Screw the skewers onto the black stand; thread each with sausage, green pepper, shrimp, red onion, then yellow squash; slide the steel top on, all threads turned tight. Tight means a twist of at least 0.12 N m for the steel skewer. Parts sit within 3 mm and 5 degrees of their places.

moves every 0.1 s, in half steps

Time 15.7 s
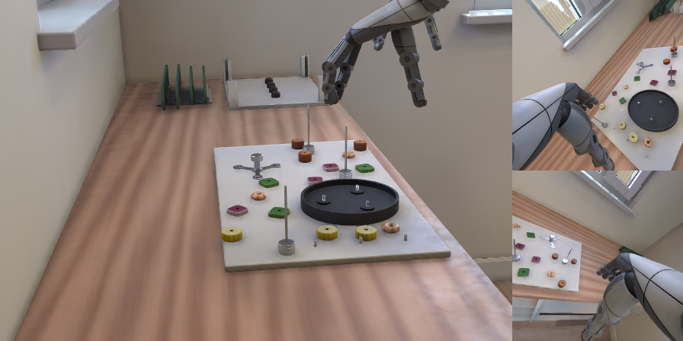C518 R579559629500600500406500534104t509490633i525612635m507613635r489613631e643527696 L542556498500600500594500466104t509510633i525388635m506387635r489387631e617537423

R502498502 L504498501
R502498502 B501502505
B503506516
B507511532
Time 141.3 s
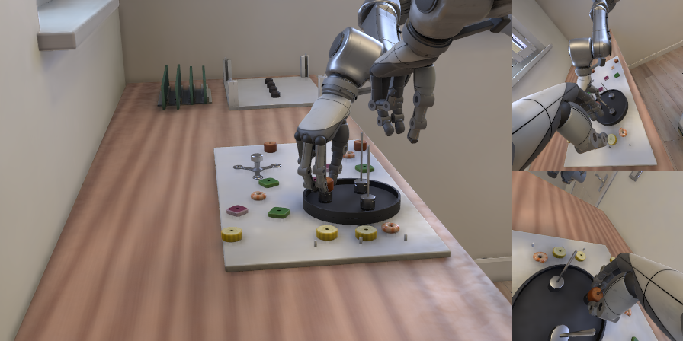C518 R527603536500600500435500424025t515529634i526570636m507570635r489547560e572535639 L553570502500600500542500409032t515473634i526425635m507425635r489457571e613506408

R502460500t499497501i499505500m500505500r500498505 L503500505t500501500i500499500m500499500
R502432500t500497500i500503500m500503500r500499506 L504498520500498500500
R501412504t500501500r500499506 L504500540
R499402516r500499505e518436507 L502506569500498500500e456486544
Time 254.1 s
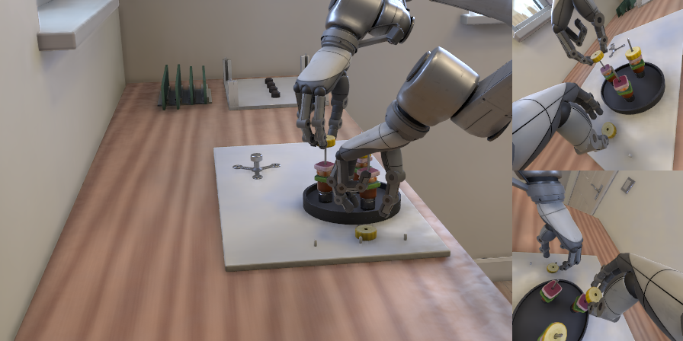C518 R527582537500600500435500424026t515529634i526571635m507571635r489547560e575523639 L540601504500600500584500446039t514477634i526421635m507421635r489456571e599514417

Rt501519495
Rt501519495
R502510502t501519495 L502508502500498500500
R502522500t501519495 L500518502
R502534500t501519495 L500532500
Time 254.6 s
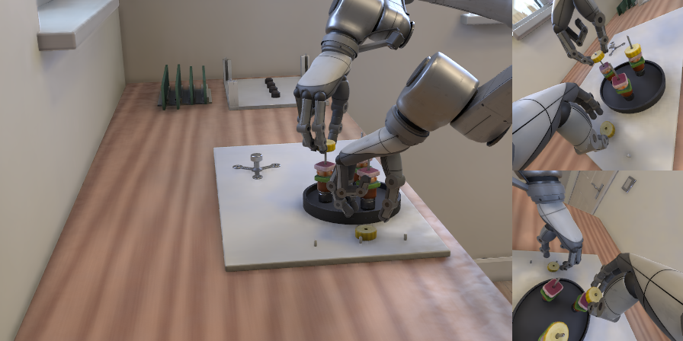C518 R527585537500600500435500424026t515529634i526571635m507571635r489547560e574524639 L540603504500600500584500446039t514477634i526421635m507421635r489456571e598516417

R502540500t501519495 L500540500
R502536500t501519495e493520495 L502536502
R502526502t501519495 L502524502t500499500i500501500m500501500
R502512502500500500500t501519494 L502512500t501495500i500505500m500505500
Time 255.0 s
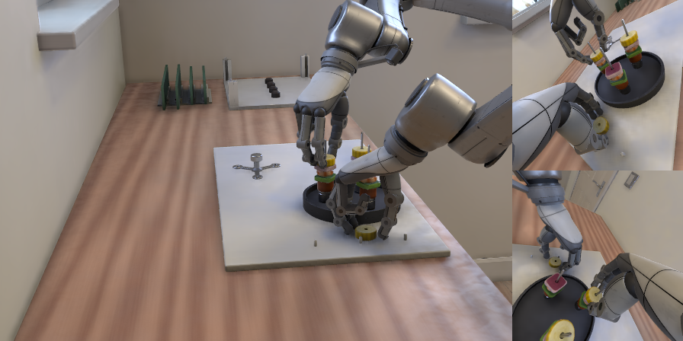C518 R527591537500600500435500424026t515529634i526571635m507571635r489547560e573528639 L540610504500600500584500446039t514477634i526422635m507422635r489456571e596522417

Rt501519494
Rt501519495 L500500500i500505500m500505500
Rt501519495 Lt501497500i500505500m500505500
Rt501519495 Lt500501500i500505500m500505500
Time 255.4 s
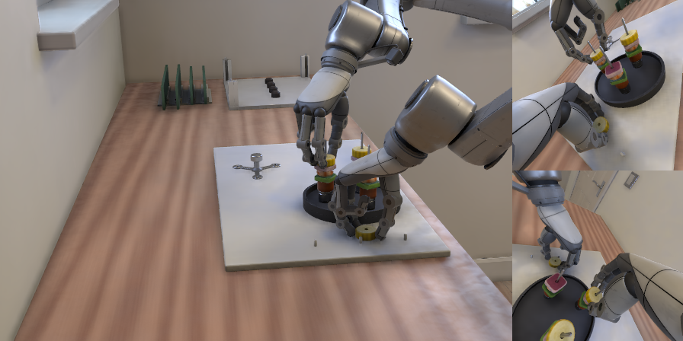C518 R527591537500600500435500424026t515529634i526571635m507571635r489547560e573528639 L540610504500600500584500446029t515473634i526428636m507427636r489456571e596523416

Rt501519495 Li500506500m499500500
Rt501519495 Lt500496499i499501499m500501499
Rt501519495 Lt501489498i499501499m500502499r500500498
Rt501519495 Lt501487498i499502499m500504499r500500497
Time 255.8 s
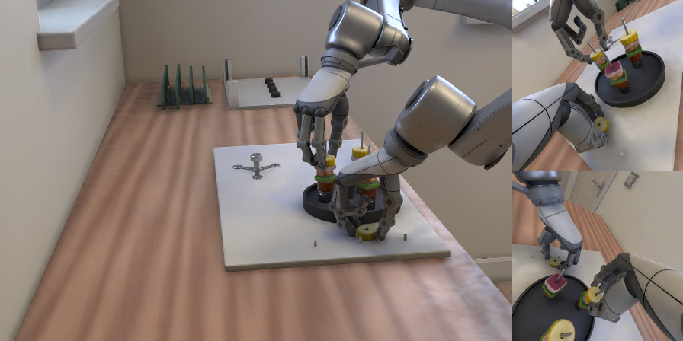C518 R527591537500600500435500424026t515529634i526571635m507571635r489547560e573528639 L540610504500600500584500446028t515472634i526428635m507428635r489456570e596523416

Rt501519495 Lt501492499r500500497
Rt501516496i498492498m500494498 Lr500500497
R502502502t500506499i499497499m500498499 Lt500493498i499505499m500505498r500500497
R502500502t500499500i500501500m500501500 Lt500492498r500500497
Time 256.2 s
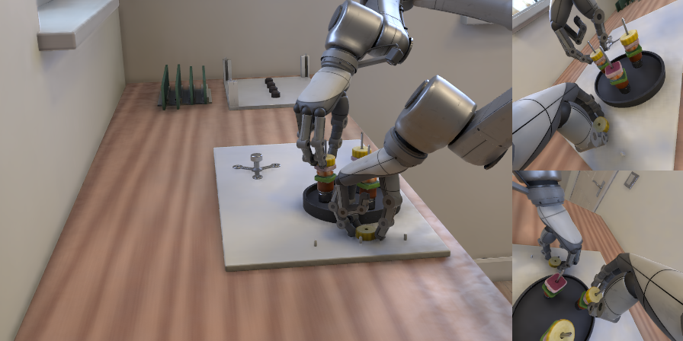C518 R527591537500600500435500424027t515528634i526572635m507572635r489547560e573528639 L540610504500600500584500446028t515472634i525428635m507428635r489456566e596523416

R502500502500502500500 L502500502t500492498r500499497
Rt500499500 L502498502t501491498r500499497
Rt500499500i500501500m500501500 L502486502t501490498i500504499r500499497
R502498500t500498500i500503500m500503500 L502470502t501490498r500499497e504470507
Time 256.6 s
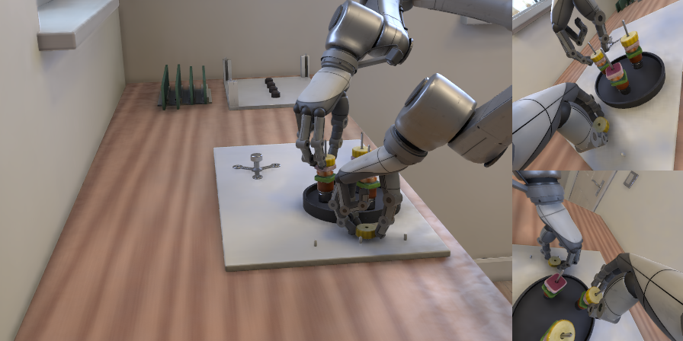C518 R526591537500600500435500424031t515526634i526573635m507573635r489547560e573528640 L540609504500600500584500446027t515472634i526429635m507428635r489455562e596522416

R504486501t499494500i500508500m500508500r500499503 L503444505500502500500t500489498i500505499e510448510
R502470502t500501500i500501500m500501500r500498505 L504422511t500489498r500499498e515434515
R497458513i500498500m500498500r500499506 L507408525500504500500t500489498e515426523
R487456527r500499506 L510406539500506500500t500489497m499505498e511424534
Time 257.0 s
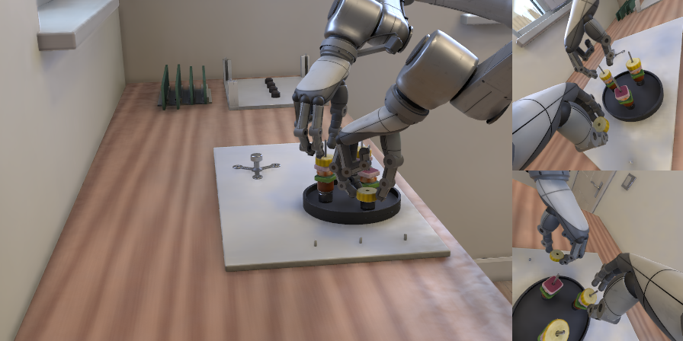C518 R526585538500600500435500424033t515526634i526575635m507575635r489545565e574525640 L540593508500600501583500444027t515472634i526429636m507428635r489454560e599510419

R474466550r500499505 L510410551500508500500t500489497
R460480574t500501500r500498504 L511418561500510500500t500490497
R453500587r500499503 L511436565498510500500t500490498
R451516590 L513458563498510500500t500490498
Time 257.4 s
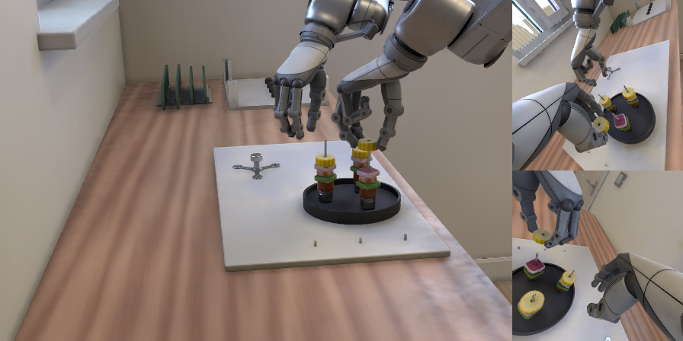C518 R517583554500600500435500424031t515527634i526574635m507574635r489544571e580523647 L543578520500600500579500439027t515472634i526429636m506428635r489454560e600496428

R451526590r500500501e519514531 L511480553500508500500t500490498
R451530590e515514525 L508496539502508500500t500489498
R453534587 L506500519t500489498
R452536585 Lt500489498
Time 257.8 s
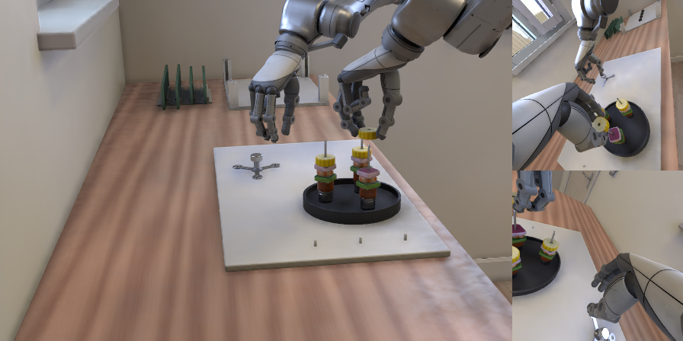C518 R506590573500600499435500424030t515527634i526574635m507574635r489544571e584526654 L544576527500600500576500435027t515472634i526429636m506428635r489454560e597494434

R453534581 L504498499t500490498
R458534576502498500500 Lt500490497
R469528559 Lt500489497
R479518539 L502500498t500489497
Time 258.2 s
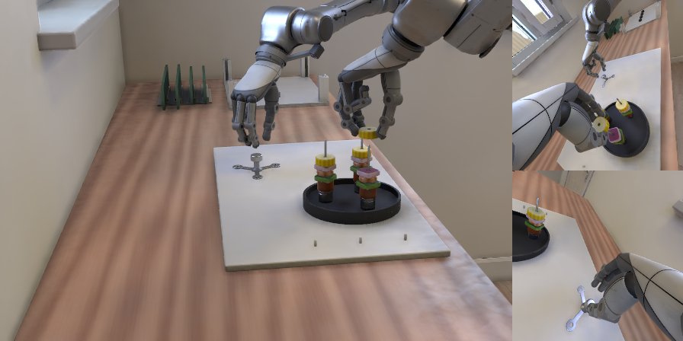C518 R498597587501600500436500423030t515527634i526574635m507574635r489544571e585532657 L544576527500600500576500435027t515472634i526429636m506428635r489454560e597494434

R491508518 Lt500490498
Lt500490498
Lt500490498
Lt500489498
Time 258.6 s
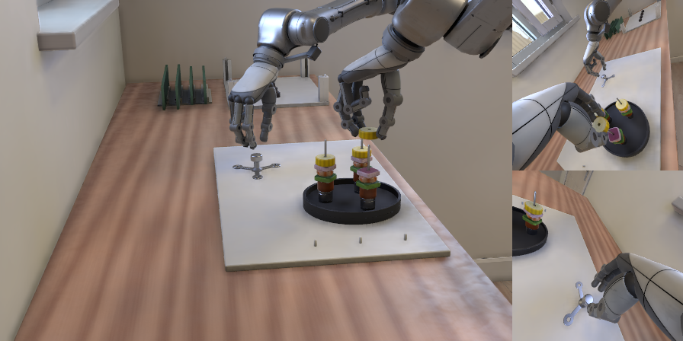C518 R497597589500600500436500424030t515527634i526574635m507574635r489544571e585533657 L544576527500600500576500435027t515472634i526429636m506428635r489454560e597495434

Lt500489498
Lt500489498
R503496495 Lt500490498m501505499
R503496493 L503498495t500490497
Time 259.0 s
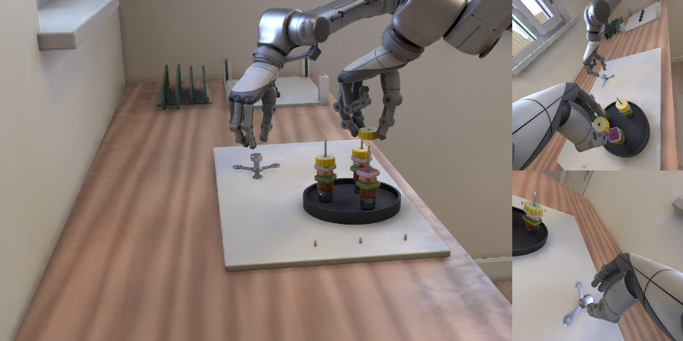C518 R497597589500600500436500424030t515527634i526574635m507574635r489544571e585533657 L544576527500600500576500435027t515472634i526429636m507428635r489454560e597495434

Lt500489497
Lt500489497
Lt500490497
Lt500490498
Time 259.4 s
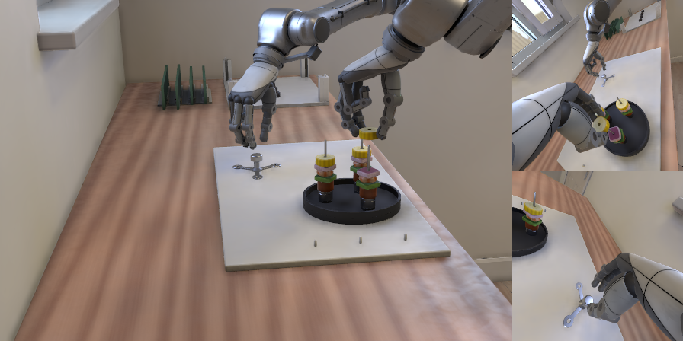C518 R497597588500600500436500424030t515527634i526574635m507574635r489544571e584533657 L544576527500600500576500435027t515472634i526429636m507428635r489454560e598495433

L502504500t500485496i498508497m499508497
L502512500t500483496i498509498m499509497
L502518500t501482495i498510497e489508506
L502518500t501481495e489508506
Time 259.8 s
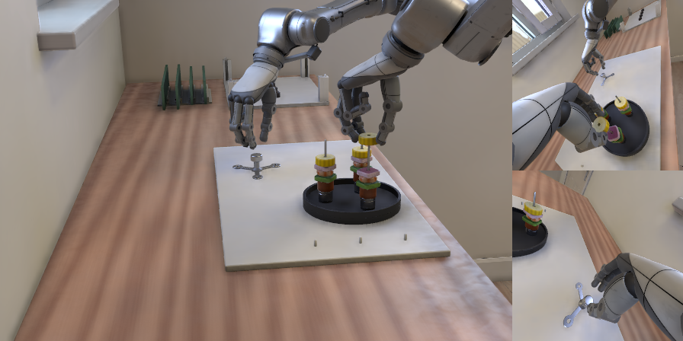C518 R497597588500600500436500424030t515527634i526574635m507574635r489544571e584533657 L544579527500600500576500435026t515472634i525429635m507429635r489454560e597496434

L502516500t501482495m500509497e489512504
L504516497t501482495e489516504
L504512497t500481495e490514502
Lt500481495i499509498e492512502
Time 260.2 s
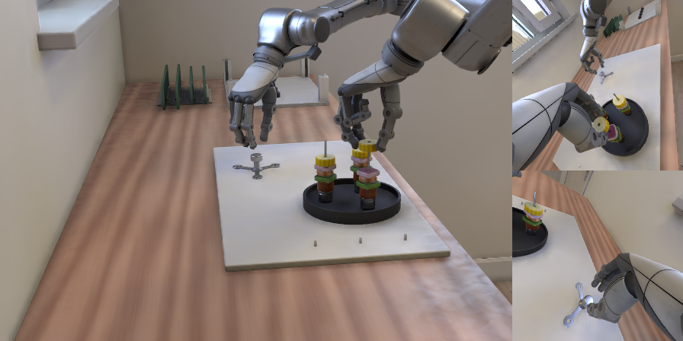C518 R497597588500600500436500424030t515527634i526574635m507574635r489544571e584533657 L544582527500600500576500435026t515472634i525429635m507429635r489454560e595497434

L502504498t500481495
Lt500481495
Lt500481495
R502502500 L502504498t500481495
R502510500 L502516498t500481495
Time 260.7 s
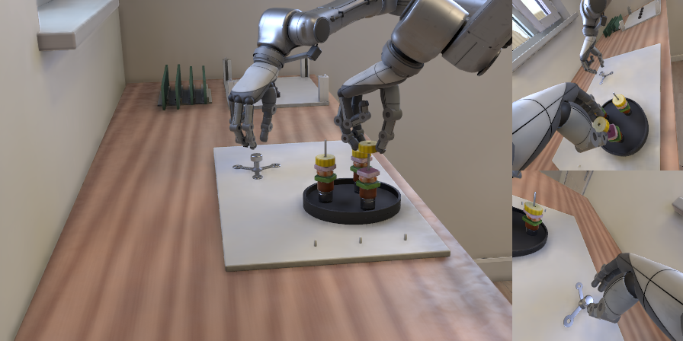C518 R497597588500600500436500424030t515527634i526574635m507574635r489544571e584533657 L544582527500600500576500435026t515472634i526429636m507429635r489454560e595498433

R502522500 L502528498t500482495
R500532500e495512495 L502538498t500482495
R500536502e495512495 L502540498t500482495
R502528500 L502532498t500481495
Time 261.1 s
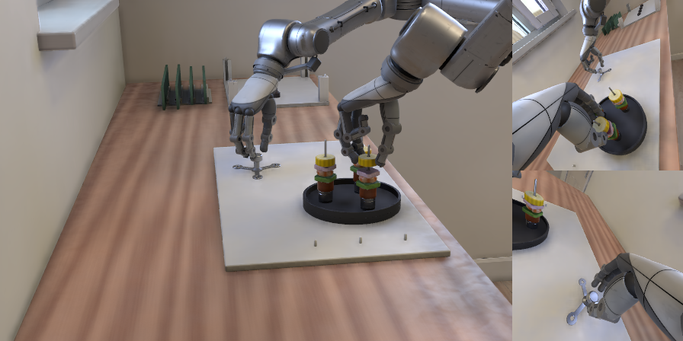C518 R497604589500600500436500424030t515527634i526574635m507574635r489544571e584535656 L544589527500600500576500435026t515472634i526429636m507429635r489454560e592504433

R504516499 L504520499t500481495
Lt500481495
R502500500 Lt500482495
L502506498t500482495
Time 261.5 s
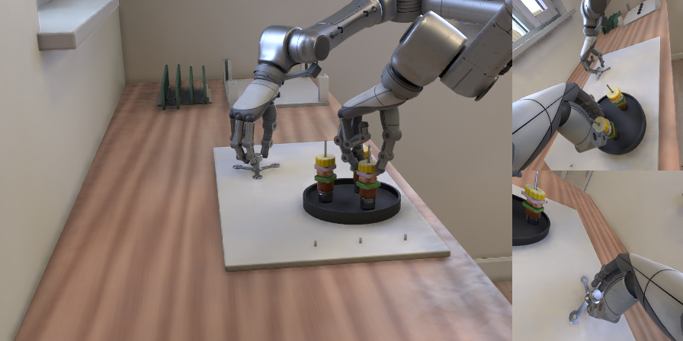C518 R497606589500600500436500424030t515527634i526574635m507574635r489544571e584536656 L544591527500600501576501435026t515472634i526429635m507429635r489454560e591506432

Lt500481495
Rt500503500i499497500m500498500 Lt500490498i499505499m500505499
Rt501504500i499495500m500496500 L502502498t500499500i500501500m500501500
Rt501504500i500495500m500496500 L502500498t500501500i500499500m500499500
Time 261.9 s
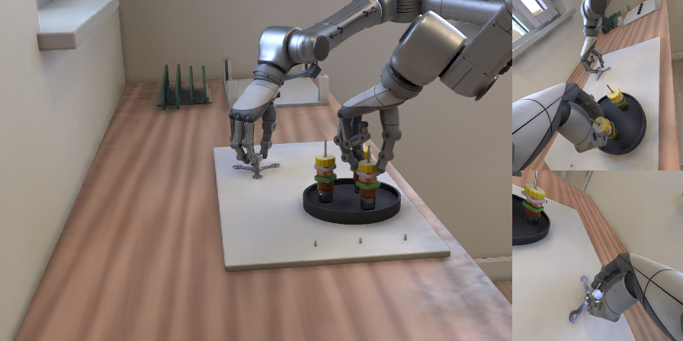C518 R497606589500600500436500424025t515530634i525571636m507571635r489544571e584536656 L544591527500600501576500435028t515473634i526429636m507428635r489454560e591506433

Rt501504500i500495500m500496500
Rt501503500i500495500m500496500 Lt500501500i500499500m500499500
Rt501503500i500495500m500496500 Li500499500m500499500
Rt500499500i500499500m500495500 L504492499t499504500i500495500m500495500
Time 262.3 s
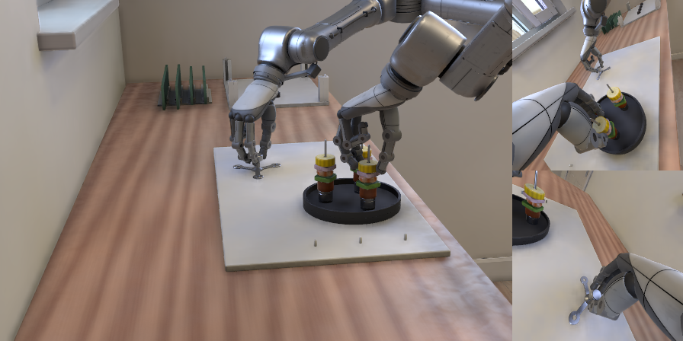C518 R497606589500600500436500424019t515532634i526566636m507567635r489544571e584536656 L544591527500600500576500435031t514474634i526427636m507427635r489454560e591506432

Rt500503499i500498499m499499499 L504476499t499507500i499489500m500490500r500502505
Rt501510497i499495498m499497498r500500498 L505454493498502500500t499506500i499491500m500492500
Rt501514496i499493498m499497498r500500497 L510434482t500503500i500495500m500496500r500500507
R505490497t501513497r500500497 L519422461500504500500r500501506e557436480
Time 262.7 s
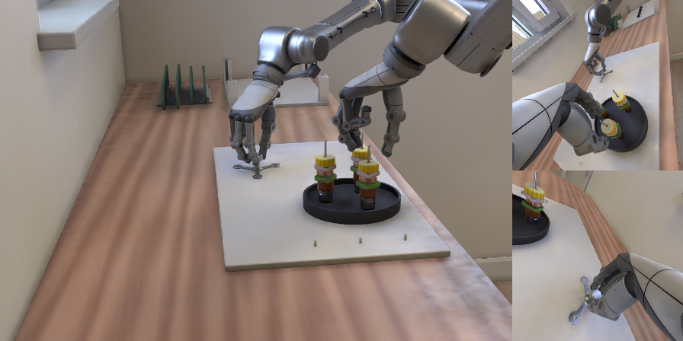C518 R497606589500600500436500424016t516533634i526566635m506567635r489544569e584536656 L545581525500600500576500435046t514480634i526418636m507419635r489455566e596499432

R507474493t501512497m500496499r500500497 L526424439500506500500i500501500r500501506e572440463
R514454481500496502500t501511497r500500497 L533438422500508500500e577458447
R529434463500490502500t500511497m500495498r500500497 L536464415500508500500e573482440
R542422446500486500500t500512497i498492498r500500497 L533484424500506500500
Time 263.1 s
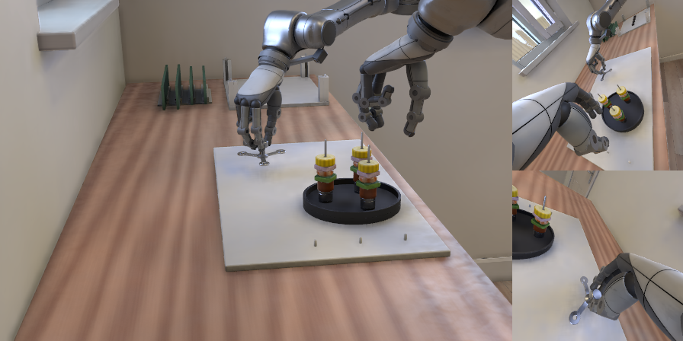C518 R501596584499600500439500421016t516534634i526566636m507567635r489544565e585532657 L551570509499600500572501431045t514480634i525419636m507419635r489456571e612490421

R550420435500484500500t501513496i498492497r500501497 L525496442500506498500
R555426430500482498500t501514496i498491497m500494498r500501497 L515500462
R558432427500480498500t501516495m500494497r500501497e492468481 L509502484
R562438424500478500500t501516495r500501498e492468479 L505500497
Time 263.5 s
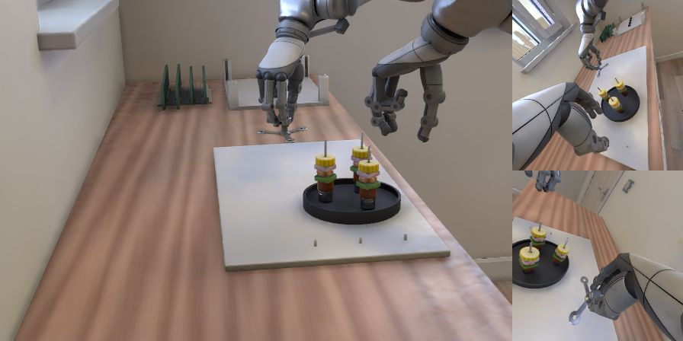C518 R512581569500600500450500413016t516534634i525566635m507566635r489545562e585525655 L554570503500600500570500429045t514480634i525419636m507419635r489456571e619491414

R565444419500476500500t501516495e487474474
R569454417500476498500t500515495m500494498r499502499e484478471
R568466413500476498500t500515495e479484466
R568478413500476498500t500515495e476490462
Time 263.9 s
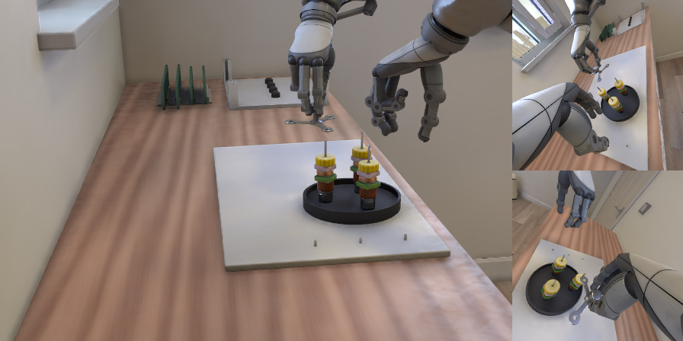C518 R526573551500600501466500406016t516534634i525566636m507566635r489547560e582519650 L554570503500600500571500429045t514480634i525419636m507419635r489456571e619491415

R568490415498476498500t500515496e474494461
R560496426498480500500t500515496
R546498446500486500500t500515496
R528498468500490500500t500515495
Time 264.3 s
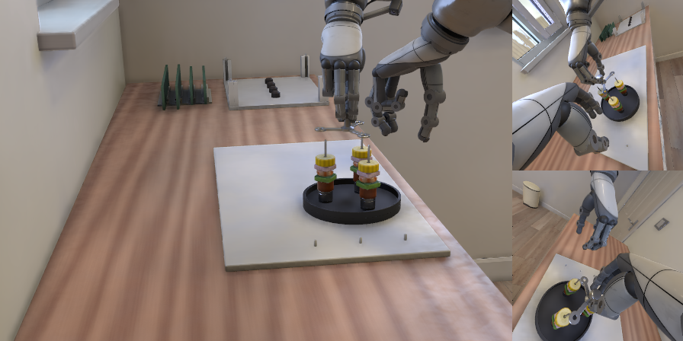C518 R537572537500600501479500402016t516534634i525566636m507566635r488547560e578518643 L554570502500600500571500429045t514480634i525419636m507419635r489456571e619490415

R513498485t500515495
Rt500515495
Rt500515495
Rt500515495
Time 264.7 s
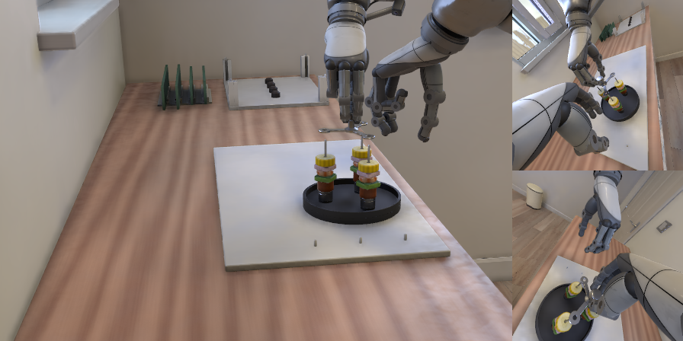C518 R538572536500600500480500402016t516534634i525566636m507566635r488547560e577518641 L554570503500600500571500429045t514480634i525419636m507419635r489456571e619490415

Rt500515495
Rt500515496
R501498504t499515496
Rt499515496 L502498502
Rt499515495
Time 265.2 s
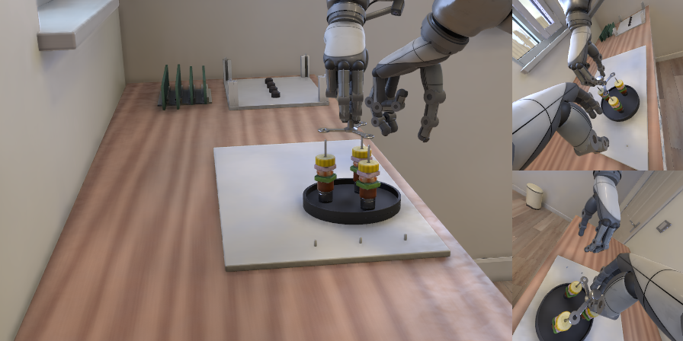C518 R538572537500600500480500402016t516534634i525566635m507566635r488547560e577518642 L554570503500600500571500429045t514480634i525419636m507419635r489456571e619490415

Rt499515495
Rt499515495
Rt499516495
R506506499t499516495i499490497
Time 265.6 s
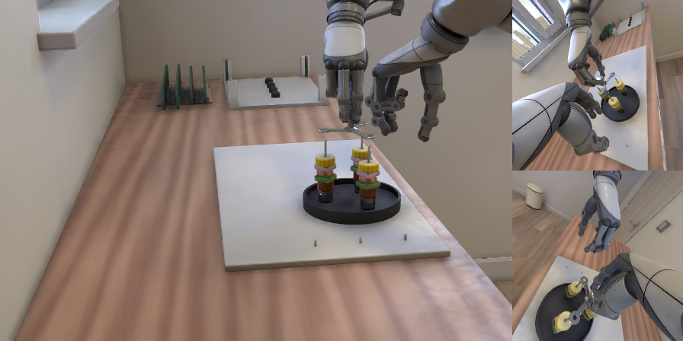C518 R538572537500600500480500402016t516534634i526566636m507566635r488547560e577518642 L554570503500600500571500429045t514480634i525419636m507419635r489456571e619490415

R508516498t499516495
R506520499t499516495
R502518500t499516495
R502516500t499516494m499493497
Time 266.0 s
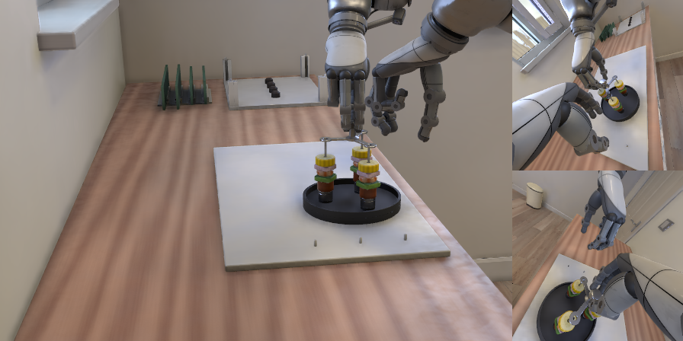C518 R538576536500600500480500402015t516534634i527565636m507566635r488547560e577520642 L554570503500600500571500429045t514480634i525419636m507419635r489456571e619490415

R502514502t499516494
R502508502t499516494
Rt499516495
Rt499516495
Rt499516495
R502500500t499516495
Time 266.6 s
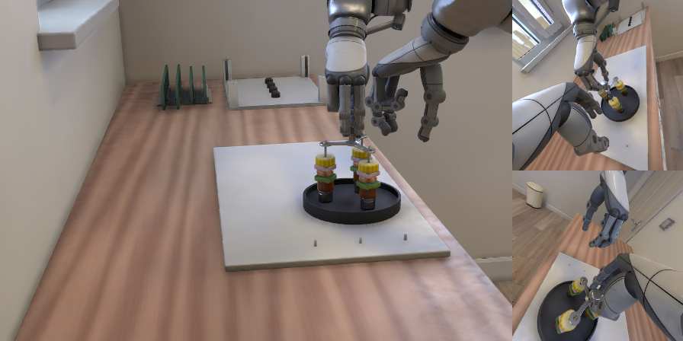C518 R538578537500600500480500402015t516534633i526565636m506566635r488547560e577521642 L554570503500600500571500429045t514480634i525419636m507419635r489456571e619490415

R502510500t499516495
R502522500t499516495i497490496
R502526502t499516495
R504524501t499516495
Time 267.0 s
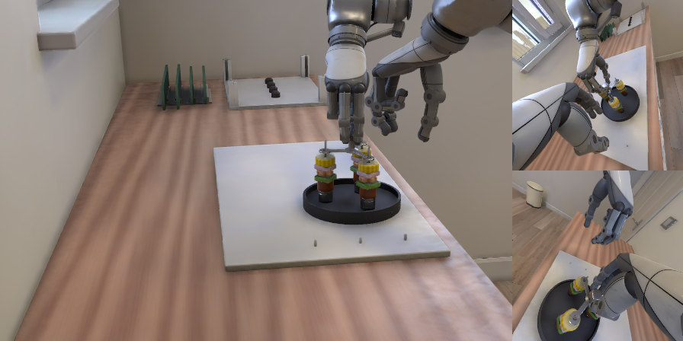C518 R538582536500600500480500402015t516534633i525565635m506566635r488547560e576523642 L554570503500600500571500429045t514480634i525419636m507419635r489456571e619490415

R504514501t499516495
Rt498517495
R502504500500500498500t498517495m501495498
Rt498517495
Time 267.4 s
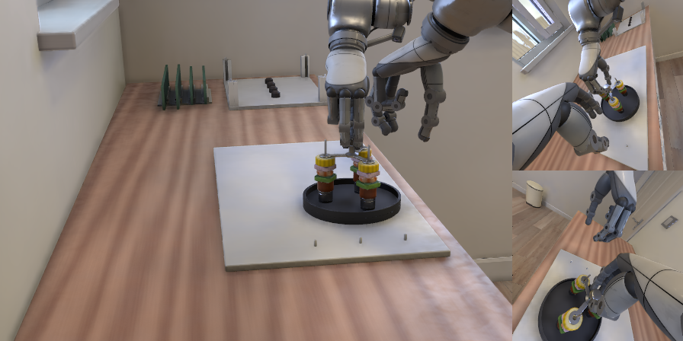C518 R538583536500600500480500402015t516533634i525565635m506565634r488547560e576524642 L554570503500600500571500429045t514480634i525419636m507419635r489456571e618490415

Rt498517495i499491497
Rt498514496i499493498m500496499
R504502501t499505498i499497499m500498499
R504500501500502500500t500499500i499500500m499500500
Ri500501500e499494494
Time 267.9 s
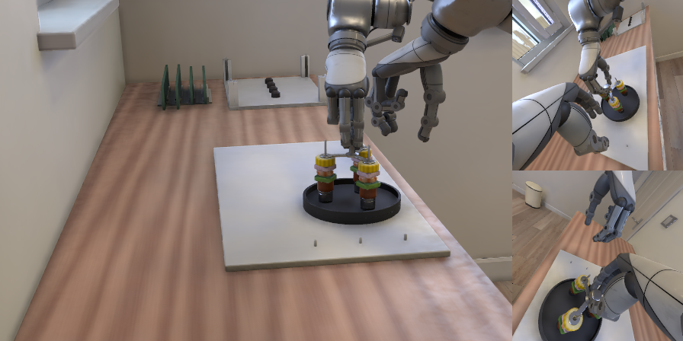C518 R538583536500600500479500402018t516532634i525566635m507566634r488547560e576524642 L554570503500600500571500429045t514480634i525419636m507419635r489456571e618490415

Rt500499500i500501500m500501500
Ri500501500
R502498502t500498500i500503500m501503500
R502486500t499494500i500509500m500508500r500499503
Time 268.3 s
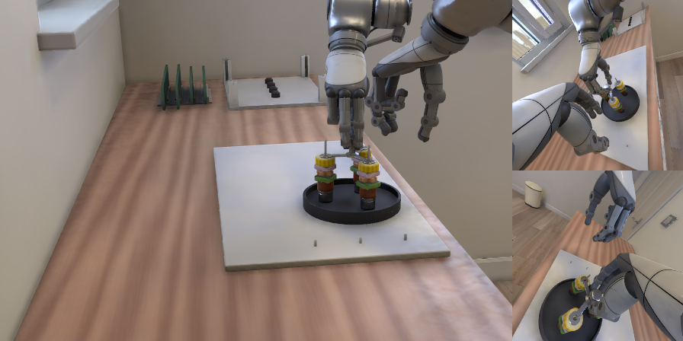C518 R538583536501600500479500402022t515530634i525568635m507568634r488547560e576523642 L554570503500600500571500429045t514480634i525419636m507419635r489456571e619490415

R502470502t500498500i500505500m500505500r500498505
R503454516500502500500t499497500i500505500m500505500r500499505
R507444533500504500500t499495500i500505500m500505501r501499505
R508442558500508500500t499491500i500508500m500508501r501499505 L502498502
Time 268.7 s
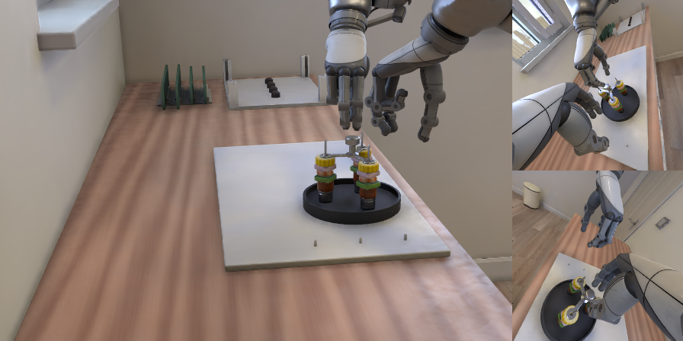C518 R539574541500600499477500403035t514525634i525576635m507576635r489545567e579519645 L554570503500600500571500429045t514480634i525419636m507419635r489456571e619490415

R510444580500512500500t499491500i500509500m500509500r501498505
R509452594500514500500t499495500m500506500e560478561
R512456598502514500500e566480562
R511462596502516500500e565486558
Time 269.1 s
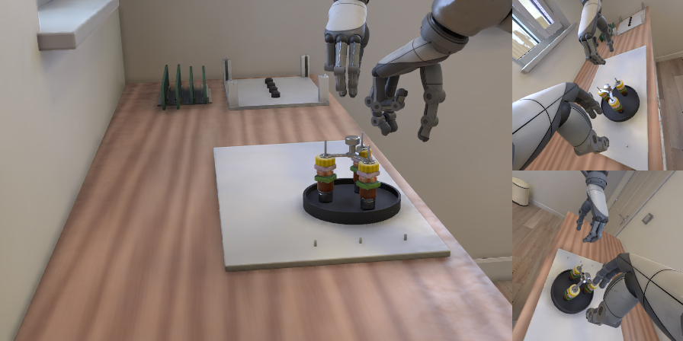C518 R540564560500600499467499406049t513518634i525583635m507583635r490543571e592514658 L554570503500600500571500429045t514480634i525419636m507419635r489456571e619491415

R510468588500514500500r500500501e559492549
R506478570502510498500
R506486548502508498500
R504492522
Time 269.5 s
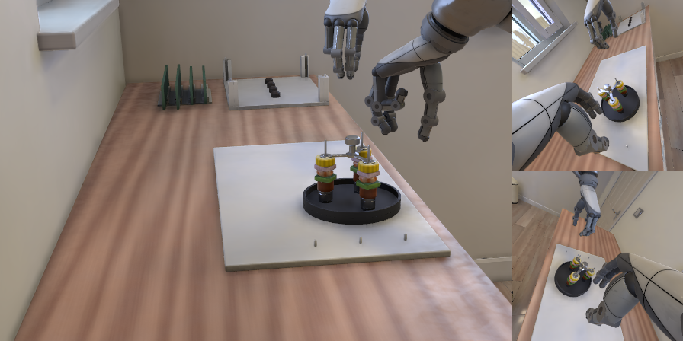C518 R542560574500600499460500408049t513518634i525583635m507583635r490543572e603513667 L554570503500600500571500429045t514480634i525419636m507419635r489456571e618490415

hold
R502498500
hold
hold
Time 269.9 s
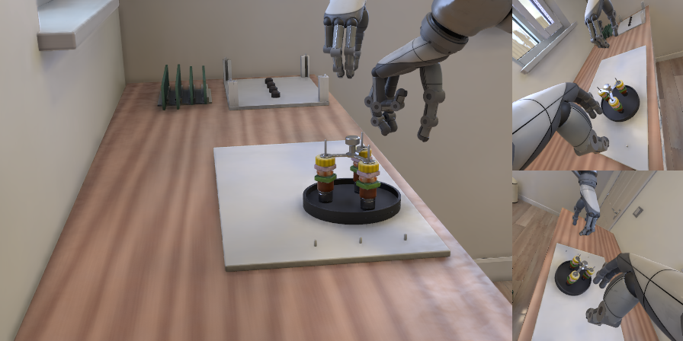C518 R542560574501600500460500408049t513518634i525583635m507583635r490543572e603513667 L554570503500600500571500429045t514480634i525419636m507419635r489456571e618490415

hold
hold
hold
hold
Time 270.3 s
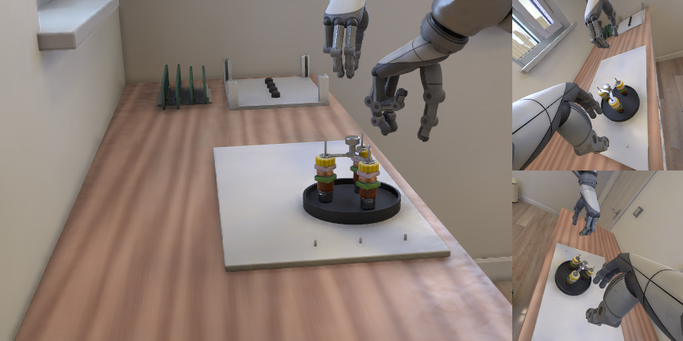C518 R542560574501600500460500408049t513518634i525583635m507583635r490543572e603513667 L554570503500600500571500429045t514480634i525419636m507419635r489456571e618490415

done
